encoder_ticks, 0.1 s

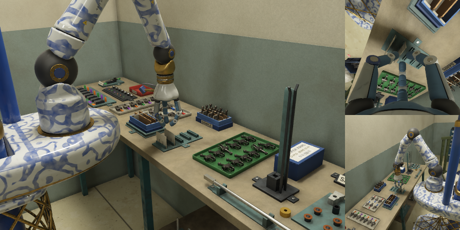R joints 9 30 11 127 -13 25 9, 419 7 86, 0 0 -100, 100 8 0, 19, tips 0 -17 147, 15 9 147, -15 9 147. Torso joints 523. Base. Camera -178 -898 539, 53 77 -37, 81 -58 -4
2148,2387,2176,3492,1897,2328,2146,19,0,-17,147,15,9,147,-15,9,147,523,0,0,2048

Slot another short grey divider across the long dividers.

2156,2392,2162,3492,1909,2321,2165,19,0,-18,147,15,9,147,-15,8,147,523,0,0,2048
